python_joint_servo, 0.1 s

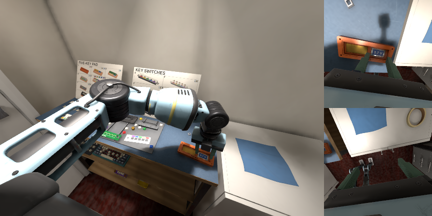R joints -4 114 41 115 -68 89 -141, 414 -378 200, 0 0 -100, 0 -100 0, 110. L joints 121 3 -102 81 98 -74 68, 493 -62 41, -1 -9 -100, -14 -99 9, 47. Torso joints 410. Base. Camera 194 28 471, 76 25 -60, 32 -95 0
right.servo_j([-0.065, 1.984, 0.716, 2.010, -1.186, 1.553, -2.462])
right.gripper.move(0.110)
left.servo_j([2.113, 0.060, -1.785, 1.419, 1.714, -1.296, 1.191])
left.gripper.move(0.047)
torso.move(0.410)
base.move(0.000, 0.000, 0.000)

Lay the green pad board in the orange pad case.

left.servo_j([2.116, 0.060, -1.782, 1.420, 1.717, -1.300, 1.190])
